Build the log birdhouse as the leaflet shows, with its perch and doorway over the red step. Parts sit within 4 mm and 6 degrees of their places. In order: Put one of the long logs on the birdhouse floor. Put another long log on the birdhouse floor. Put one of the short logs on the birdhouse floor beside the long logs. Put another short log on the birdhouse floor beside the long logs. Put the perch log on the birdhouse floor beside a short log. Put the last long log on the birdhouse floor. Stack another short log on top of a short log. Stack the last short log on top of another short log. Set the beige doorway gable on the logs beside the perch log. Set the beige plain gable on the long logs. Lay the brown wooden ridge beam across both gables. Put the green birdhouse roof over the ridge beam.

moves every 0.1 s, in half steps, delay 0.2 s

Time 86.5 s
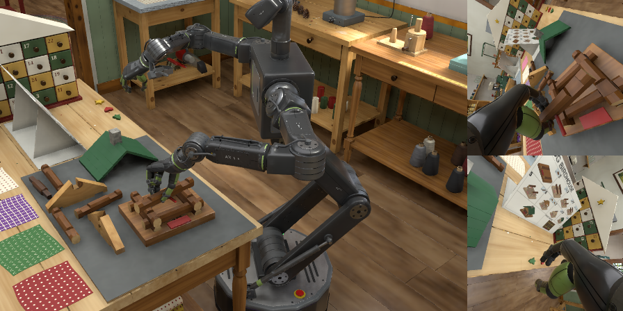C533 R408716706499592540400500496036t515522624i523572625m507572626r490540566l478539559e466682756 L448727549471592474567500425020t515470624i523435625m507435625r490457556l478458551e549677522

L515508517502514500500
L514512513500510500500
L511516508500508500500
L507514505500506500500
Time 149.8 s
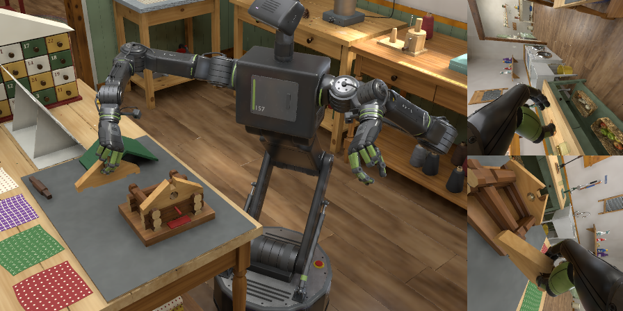C533 R410718573456585470557500418020t515529624i524564625m506563625r490542556l478541551e414673681 L591685514541571443581500559035t515478624i524428626m506428625r490460566l479461559e650691571

R579484504500502498500
R570490504e500484488
R562494507500502500500e500486488
R555496510e500492490
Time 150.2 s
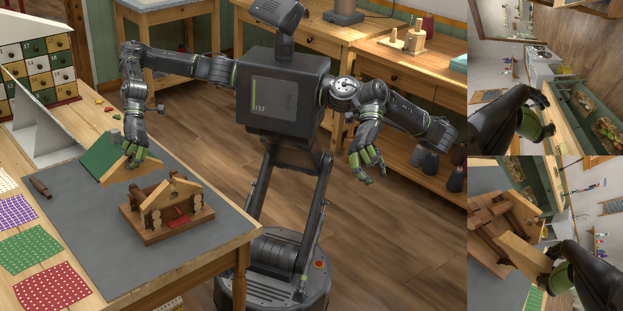C533 R428715574456585471556500417020t515529624i524564625m506563625r490543556l478541551e414670678 L591685514541571443581500559035t515478624i524428626m506428625r490460566l479461559e651691571

R547502512e501492492
R534506512
R525510510
R515510509
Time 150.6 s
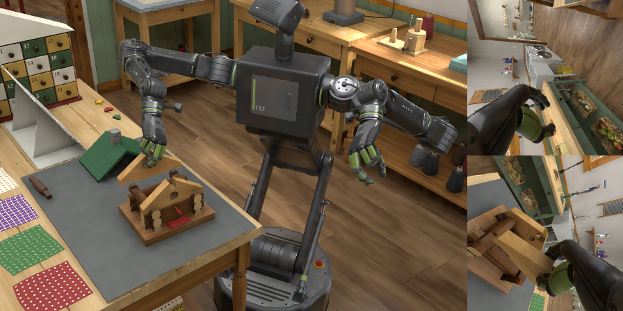C533 R439715575456585471555500417020t515529624i524564625m506563625r490543556l478541551e414668677 L591685514541571443581500559035t515478624i524428626m506428625r490460566l479461559e650691571

R505506505
R502500502
hold
hold
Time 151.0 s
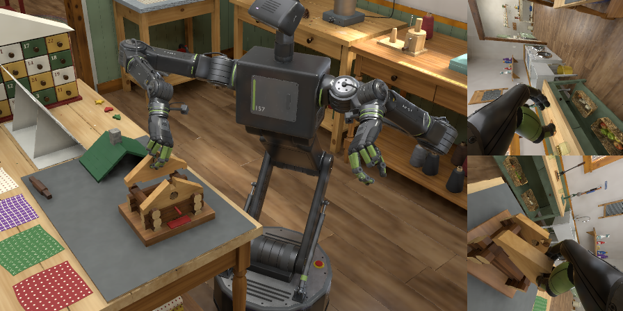C533 R442717577456585471555500417020t515529624i524564625m506563625r490543556l478541551e414669677 L591685514541571443581500559035t515478624i524428626m506428625r490460566l479461559e650691571

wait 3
R498498502
Rt502531488
hold
hold
R500516502502498500500
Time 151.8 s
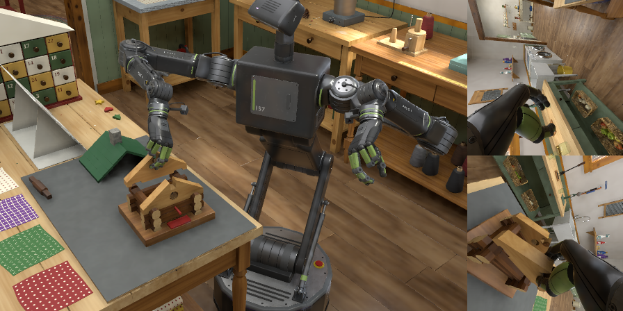C533 R441717577456585471555500417020t515528624i524563625m506563625r490543556l478541551e414669677 L591685514541571443581500559035t515478624i524428626m506428625r490460566l479461559e650691571

R500532502504496501500
R500534502
R502526502
R502518502
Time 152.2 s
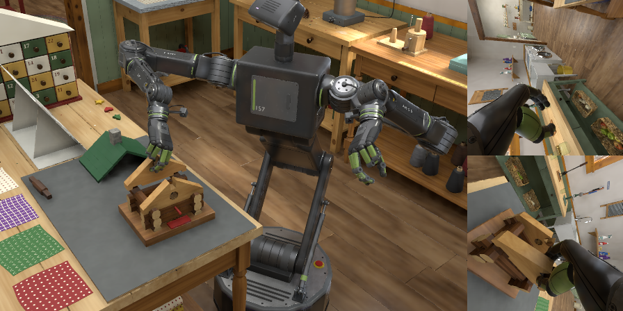C533 R441722577456585472557502418020t514528624i524563625m506563625r490543556l478541551e413670676 L591685514541571443581500559035t515478624i524428626m506428625r490460566l479461559e650691571

R502512502
R502508502
R500504502
hold
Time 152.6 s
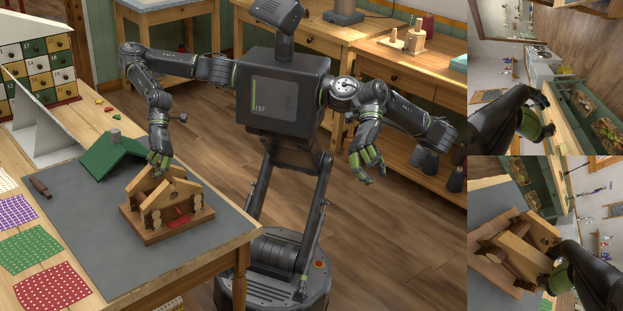C533 R441726577456585472557502418020t514528624i524563625m506563625r490543556l478541551e413671675 L591685514541571443581500559035t515478624i524428626m506428625r490460566l479461559e650691571

R500500502
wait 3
R502500500
hold
hold
R502500502
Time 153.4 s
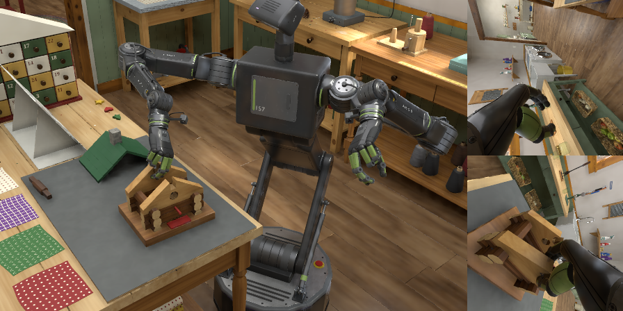C533 R441726577456585472557502418020t514528624i524563625m506563625r490543556l478541551e413671675 L591685514541571443581500559035t515478624i524428626m506428625r490460566l479461559e650691571

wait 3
Rt501516495i499491497m500492497
Rt501500500i500499500m500499500
Rt500498500i500502500m500502500
Rt500497500i500505500m500504500
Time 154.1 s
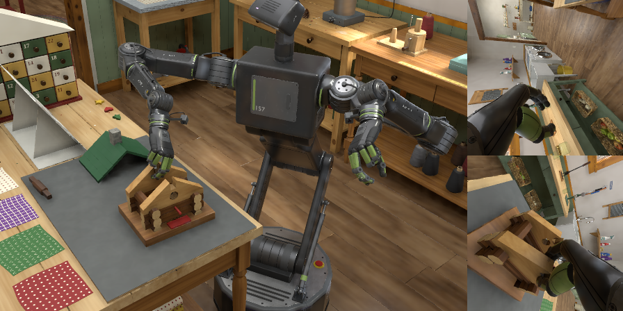C533 R442726577456585472557502418021t514528624i524563625m506563625r490543556l478541551e413671675 L591685514541571443581500559035t515478624i524428626m506428625r490460566l479461559e650691571

Rt500493500i500510500m500510500r500499502l500499501
Rt501493500i500509500m500509500r500496503l501498505
R500498500t501495500i500505500m500506500r500499505l500499504
Rt501499500r500499503l500499503
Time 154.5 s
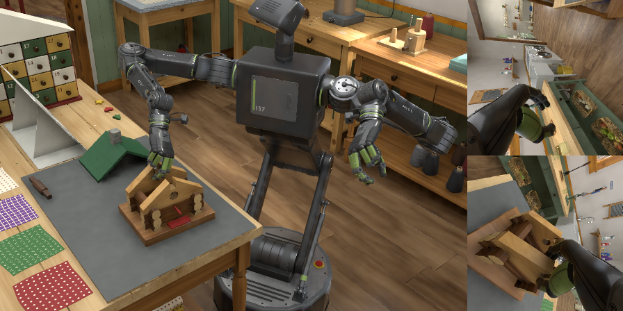C533 R442727577456585472557502418033t514522624i524570625m506570625r490543557l478541551e413671675 L591685514541571443581500559035t515478624i524428626m506428625r490460566l479461559e650691571

R500488500m501500500r500501505l500499505
R502472500r500499505l501499504
R502454498t500501500l501500504
R501442496500502498500r500500502
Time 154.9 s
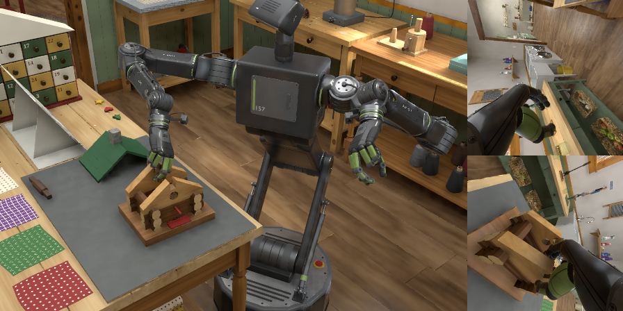C533 R442725576456585472557502418039t515520624i524573625m506574625r490541562l478539557e413671675 L591685514541571443581500559035t515478624i524428626m506428625r490460566l479461559e650691571

R494436491500508498500r500500501e503474494
R480436486500516498500r500500501e504470490
R462446487500524498500e504476490
R446466493500530498500e503486494
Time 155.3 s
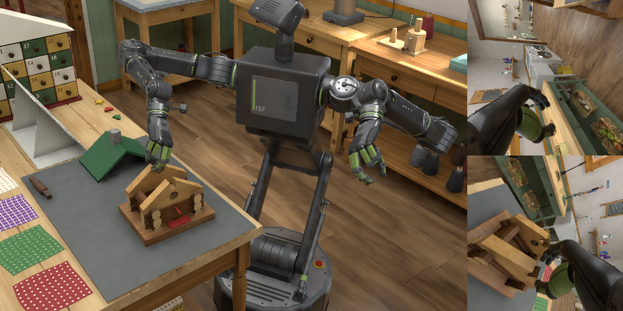C533 R441713575456586474553501415038t515520624i524573625m507574625r490540565l479539559e414666674 L591685514541571443581500559035t515478624i524428626m506428625r490460566l479461559e650691571

R433488498501534496500
R426500505501536496500
R421510508500538498500
R419516510500538498500
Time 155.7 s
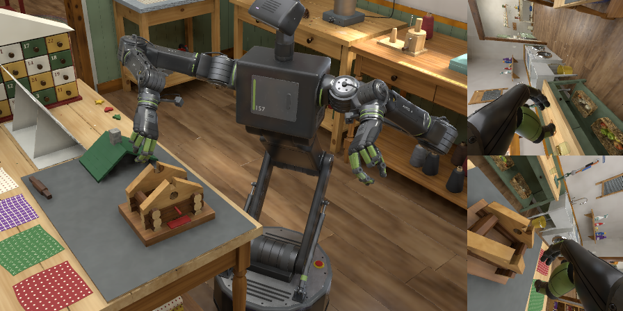C533 R428707573453587485532501405038t515520624i524573625m507574625r490540566l479539560e414665674 L591685514541571443581500559035t515478624i524428626m506428625r490460566l479461559e651691571

R416520514501538496500
R414522515500538498500e499504506
R414526517500536498500
R413528519498536498500
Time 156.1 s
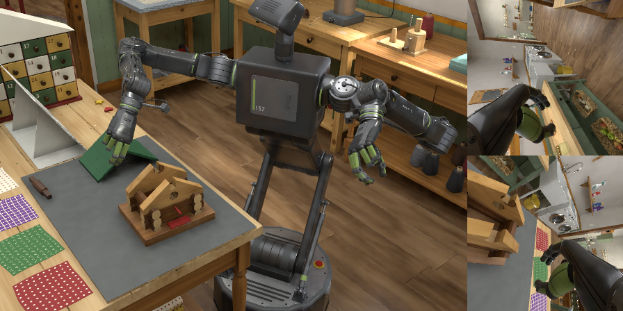C533 R409711576454589499503501400038t515520624i524573625m507574625r490540566l479539560e414667675 L591685514541571443581500559035t515478624i524428626m506428625r490460566l479461559e650691571

R411532523498536498500
R408534524498538498500
R406536526498538498500
R406536528498536498500e498502486
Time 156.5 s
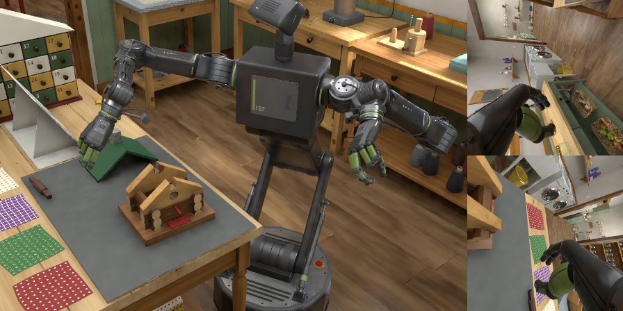C533 R389718580458590512475501403038t515520624i524573625m507574625r490540566l479539560e413669674 L591685514541571443581500559035t515478624i524428626m506428625r490460566l479461559e650691571

R410536529498534498500e498506486
R412536529498532500500e497518483
R420536529498530500500
R426534530496528499500
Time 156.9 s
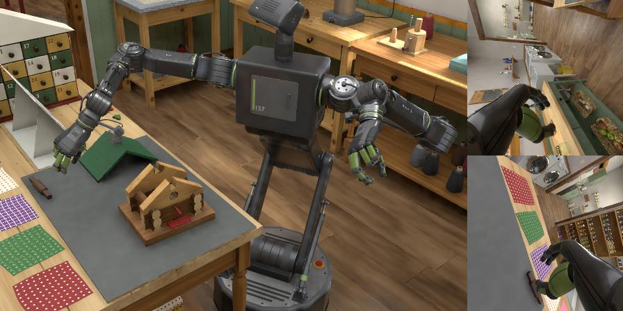C533 R369727586465591522450501413038t515520624i524573625m507574625r490540566l479539560e413672671 L590685514541571443581500559035t515478624i524428626m506428625r490460566l479461559e651691571

R434530527498522500500
R441528526498520502500
R447528525498516502500
R455526525498514500500
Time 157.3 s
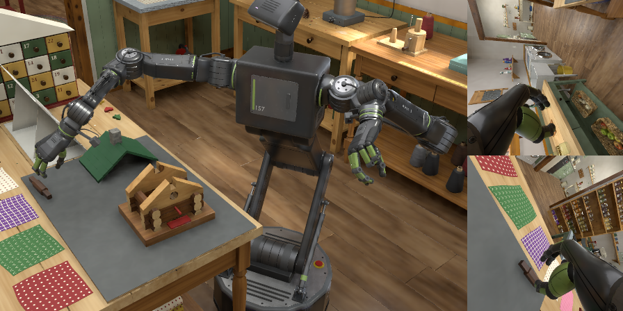C533 R353735592471592527434501425038t515520624i524573625m507574625r490540566l479539560e412675666 L590685514541571443581500559035t515478624i524428626m506428625r490460566l479461559e651691572

R464524520498512500500
R470524519500508502500
R481524515500504502500
R488522510
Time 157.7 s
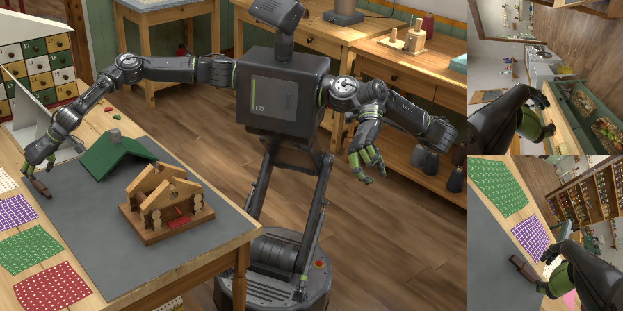C533 R343742597474592529426500432038t515520624i524573625m507574625r490540566l479539560e412678662 L590685514541571443581500559035t515478624i524428626m506428625r490460566l479461559e651691572

R495516507
hold
hold
hold
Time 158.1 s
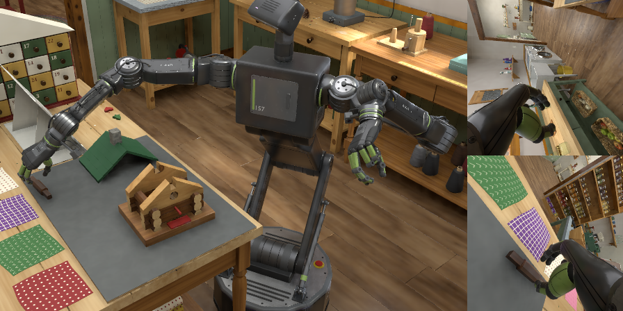C533 R340747599474592529426500433038t515520624i524573625m507574625r490540566l479539560e412680662 L590685514541571443581500559035t515478624i524428626m506428625r490460566l479461559e651691572

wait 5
R504496501
hold
hold
R502498502
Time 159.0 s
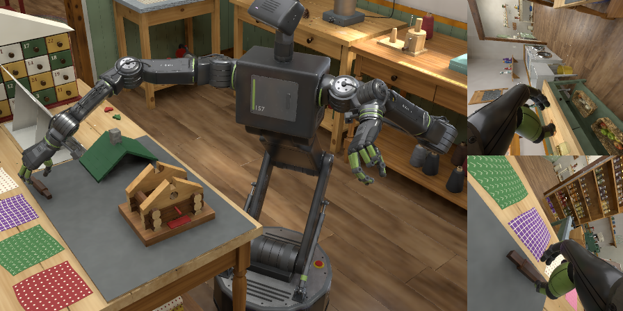C533 R341746599474592529426500433038t515520624i524573625m507574625r490540566l479539560e412679662 L590685514541571443581500559035t515478624i524428626m506428625r490460566l479461559e651691572

R502500502
R502510502e499500492
R504520503e500500490
R504528501
R502534500
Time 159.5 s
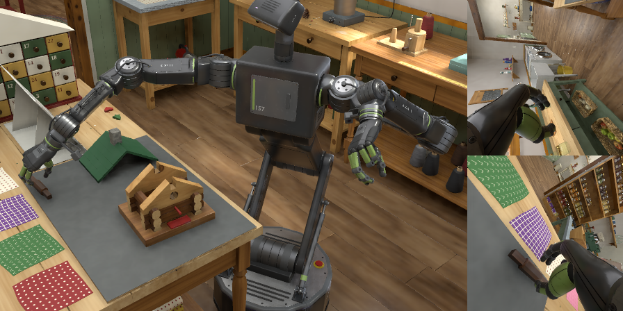C533 R341749599474592529425500433038t515520624i524573625m507574625r490540566l479539560e412679661 L590685514541571443581500559035t515478624i524428626m506428625r490460566l479461559e651691572

R500528500
R502518502
R502508502
hold
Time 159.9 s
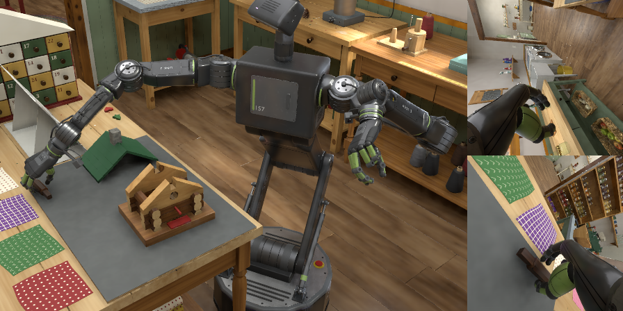C533 R341756599474592529426500433038t515520624i524573625m507574625r490540566l479539560e413682659 L590685514541571443581500559035t515478624i524428626m506428625r490460566l479461559e651691571

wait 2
Rt500504500i500495500m500495500
hold
Rt500504500i500495500m500495500
Rt500504500i500495500m500495500
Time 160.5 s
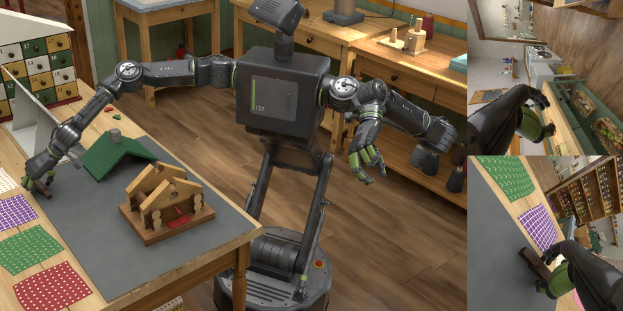C533 R341756599474592529426500433035t515522624i524571625m507571625r490540566l479539560e413682659 L590685514541571443581500559035t515478624i524428626m506428625r490460566l479461559e651691571

Ri500495500m500495500
Rt500503500i500495500m500495500
Rt500504500i500494500m500494500
Rt500505499i500497499m500498499
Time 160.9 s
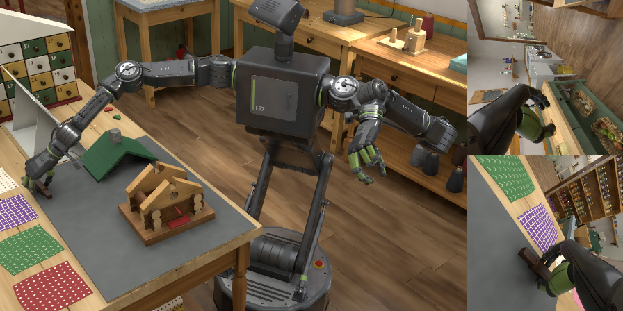C533 R341756599474592529426500433025t515526624i524565626m507566626r490540566l479539560e413682659 L590685514541571443581500559035t515478624i524428626m506428625r490460566l479461559e651691571

Rt501515496i499494498m499494497r500500498l500500498
Rt502525492i498490496m499490495r500500497
R506490499t503527491i498488496m499488495l501500497
R514478498i498486496m499487495r500500497
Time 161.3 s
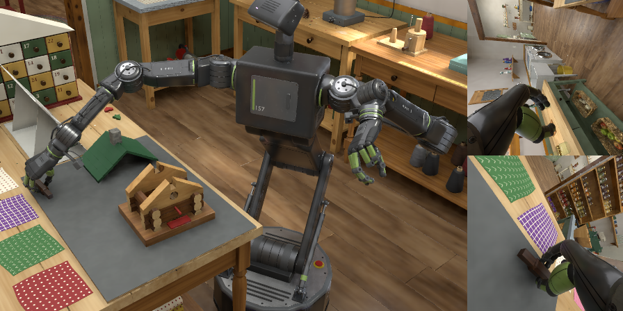C533 R341756599474592529426500433022t515527624i524564625m506564625r490540565l479539559e413682659 L590685514541571443581500559035t515478624i524428626m506428625r490460566l479461559e651691571

R525468494500502498500t503526491r500500497l501501497
R538464490
R551464485500502500500i498486495r500500497l500500498
R560464482l500500498
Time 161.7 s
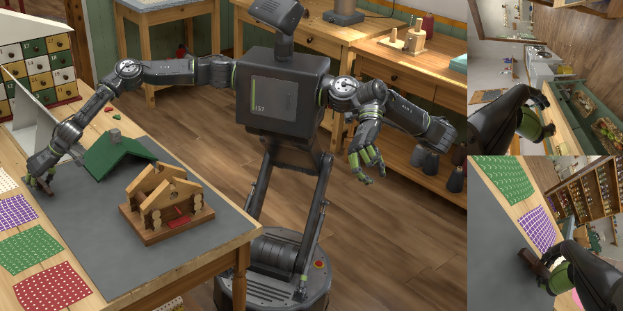C533 R345752598475592529425501434021t515528624i524563626m506563625r490540561l479540555e412679662 L590685514541571443581500559035t515478624i524428626m506428625r490460566l479461559e651691571

R571460478500502500500r500501497l500500498
R579458477500504498500e501478506
R586458475500504498500l500501498e502474498
R590456473r499501498
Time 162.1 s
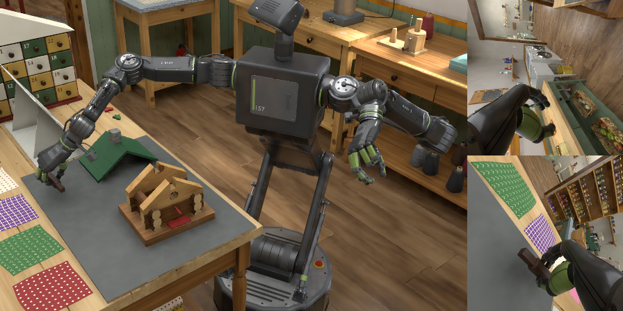C533 R359744594475592529424500435020t515528624i524563626m506563625r490541558l479540553e412676666 L590685514541571443581500559035t515478624i524428626m506428625r490460566l479461559e651691571

R592456472502504500500
R592458472
R592458472500504498500r500502499l500501499
R594458472e507476463
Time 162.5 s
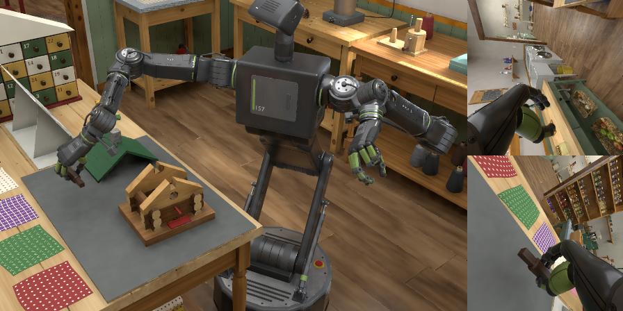C533 R378734588475592530422499437020t515528624i524563626m506563625r490542556l478541551e413672664 L591685514541571443581500559035t515478624i524428626m506428625r490460566l479461559e651691571

R594458472500504498500e509472459
R595458470e513470451
R594460472502504498500e515472448
R594460472e520468443
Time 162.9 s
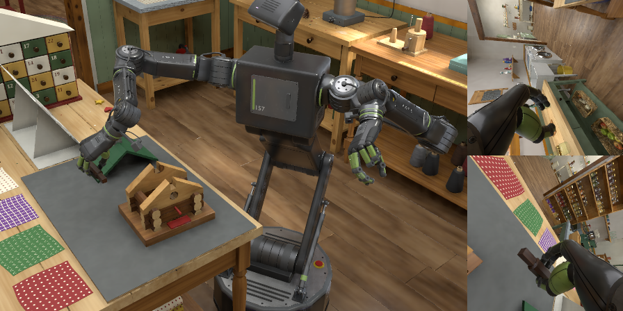C533 R398726582476592530421499439020t515528624i524563626m506563625r490543556l478542551e415666656 L591685514541571443581500559035t515478624i524428626m506428625r490460566l479461559e651691572

R592464474500504498500
R586464475
R581468478500504500500
R575470479
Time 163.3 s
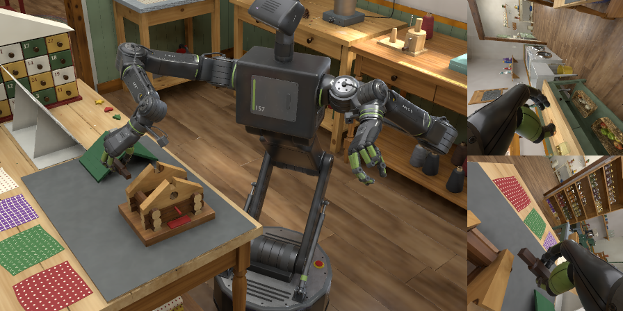C533 R419717576477592531419500441020t515528624i524563626m506563625r490543556l478542551e419660644 L591685514541571443581500559035t515478624i524428626m506428625r490460566l479461559e651691571

R571474480502502498500
R564476483502502498500e532472457
R557478486500502500500e537462462
R551482487e534466467
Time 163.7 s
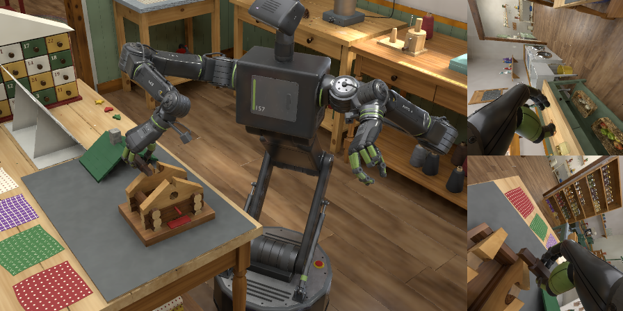C533 R435712571478592532418500443020t515528624i524563625m506563625r490543556l478542551e426655633 L591685514541571443581500559035t515478624i524428626m506428625r490460566l479461559e651691571

R545486488500502498500e532474471
R541490489e533472475
R532498491e528478479
R521506496
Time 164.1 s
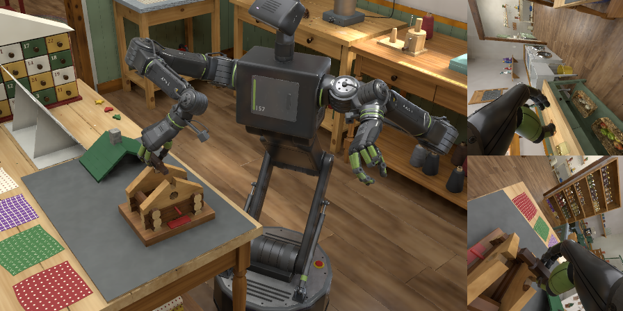C533 R446708568478592533417500444020t515528624i524563626m506563625r490543556l478542551e433648627 L591685514541571443581500559035t515478624i524428626m506428625r490460566l479461559e651691571

R510508500498502500500
hold
R499500504
hold
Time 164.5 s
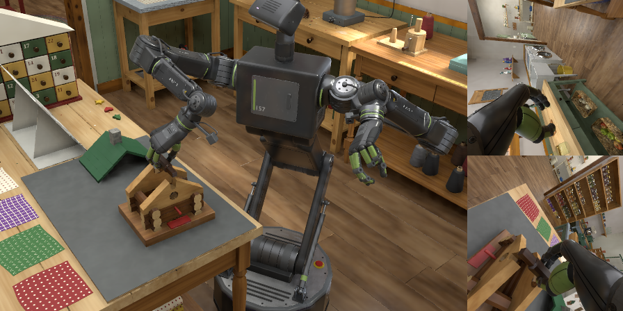C533 R450710567479592532417500445020t515528624i524563625m506563625r490543556l478542551e435647625 L591685514541571443581500559035t515478624i524428626m506428625r490460566l479461559e650691571

hold
Rt502527490m500488495
hold
hold
hold
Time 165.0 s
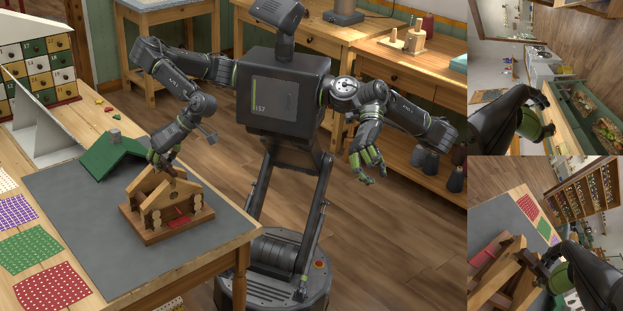C533 R450710567479592532417500445020t515528624i524563626m506563625r490543556l478542551e435647625 L591685514541571443581500559035t515478624i524428626m506428625r490460566l479461559e651691571

hold
R495498503
hold
hold
hold
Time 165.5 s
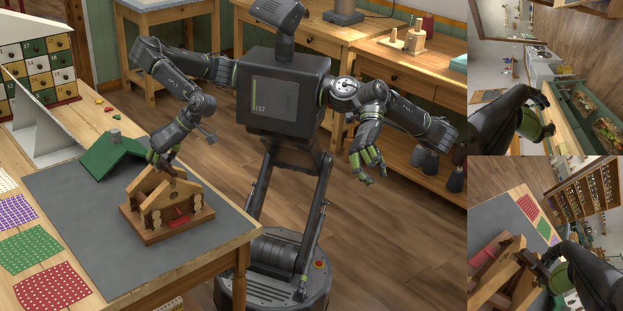C533 R450710567479592532417500445020t514528624i524563626m506563625r490543556l478542551e435647625 L591685514541571443581500559035t515478624i524428626m506428625r490460566l479461559e651691571

R497514504499502504500
R493530505501504506500
R493538503
R497538504
R499534504
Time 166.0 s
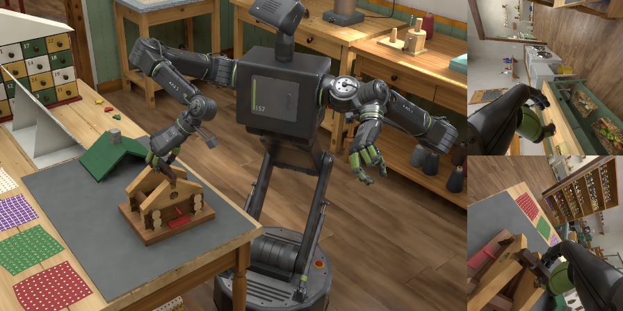C533 R449714567477591533416498446020t514528624i524563626m506563625r490543556l478542551e435650623 L591685514541571443581500559035t515478624i524428626m506428625r490460566l479461559e651691571

R499526504
R500516502
R500508502
hold
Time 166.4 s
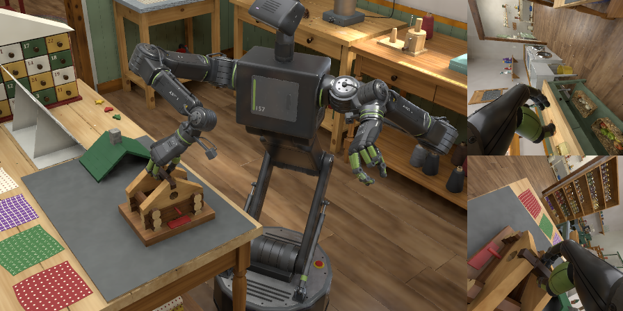C533 R449721567477591533416498446020t514528624i524563625m506564625r490543556l478542551e435653621 L591685514541571443581500559035t515478624i524428626m506428625r490460566l479461559e651691571

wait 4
R500500502
R502500502t504526491
hold
hold
R500500502
hold
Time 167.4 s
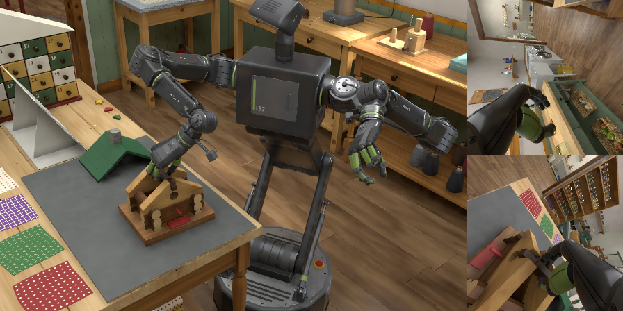C533 R449722567477591533416498446021t514527624i524563626m506564626r490543556l478542551e435653621 L591685514541571443581500559035t515478624i524428626m506428625r490460566l479461559e651691571

hold
Rt502514497i499493498m500494498
Rt500499500i500499500m500499500
Rt500498500i500502500m500502500
Rt500496500i500504500m500504500
Rt501494500i500509500m500508500r500499502l500499501
Rm500507500r500496504l501497503
Rt501498500i500505500r500499505l500499504
Rr500499503l500499503
